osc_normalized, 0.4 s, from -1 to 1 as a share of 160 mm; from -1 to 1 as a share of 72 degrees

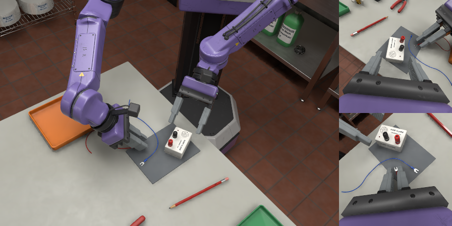R 642 -262 24, -6 63 -78, 100 9 0, 14. L 594 -141 46, 72 -33 -61, -42 -91 0, 69. Camera 1131 -243 758, -63 6 -78, 1 100 7

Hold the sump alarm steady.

[0.011, -0.026, 0.021, -0.197, -0.026, 0.038, 0.69, 0.000, 0.000, 0.000, 0.000, 0.000, 0.000, -0.48]
